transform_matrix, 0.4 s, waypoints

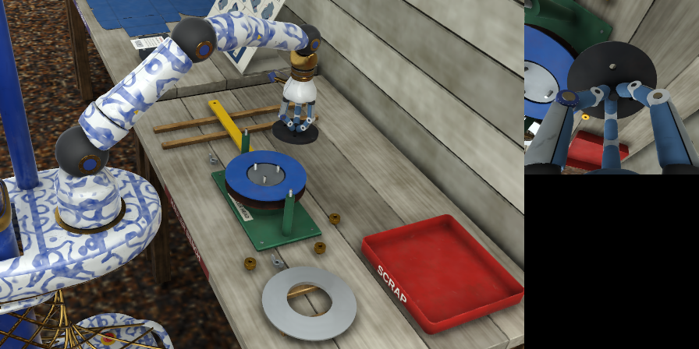R 633 98 165, -1 0 -100, 100 0 -1, 8, tips 0 -10 145, 13 8 145, -9 4 145. Base. Camera -60 -1129 1063, 35 71 -61, 91 -40 6
matrix: -0.003 1.000 -0.010 0.633 1.000 0.003 -0.004 0.098 -0.004 -0.010 -1.000 0.165; gripper: 0.008; thumb: 0.000 -0.010 0.145; index: 0.013 0.008 0.145; middle: -0.009 0.004 0.145
base: 0.000 0.000 0.000

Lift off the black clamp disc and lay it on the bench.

matrix: -0.002 1.000 -0.002 0.672 1.000 0.002 0.001 0.128 0.001 -0.002 -1.000 0.114; gripper: 0.017; thumb: 0.000 0.011 0.131; index: -0.013 -0.009 0.125; middle: 0.019 -0.011 0.122
